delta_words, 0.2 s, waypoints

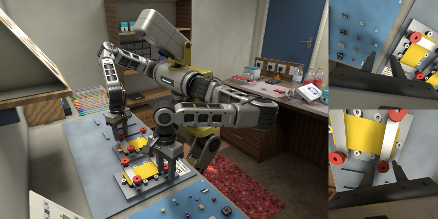R -216 500 822, 0 100 0, -55 0 -83, 47. L -9 460 524, 0 100 0, -67 0 74, 41. Base. Camera 1425, -1 42 91, 100 3 0

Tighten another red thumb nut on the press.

R up 11 ccw 26 L right 0 B500500500
